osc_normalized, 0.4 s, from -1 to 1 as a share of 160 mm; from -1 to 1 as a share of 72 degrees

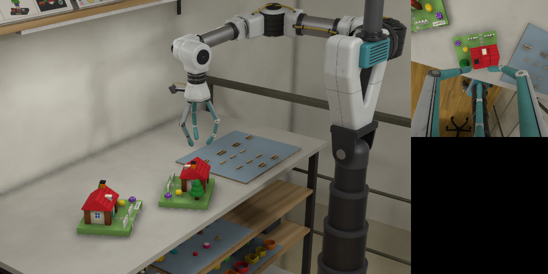R 439 222 206, 2 -6 -100, -9 -99 6, 48, tips 0 -30 200, 27 15 200, -26 15 200. Base. Camera -882 1676 1001, 62 -69 -37, -75 -66 0

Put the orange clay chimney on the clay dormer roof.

[-0.172, -0.171, 0.039, 0.000, 0.000, 0.000, 0.45, 0.000, 0.000, 0.000, 0.000, 0.000, 0.000, 0.000, 0.000, 0.000, 0.000, 0.000, 0.000]
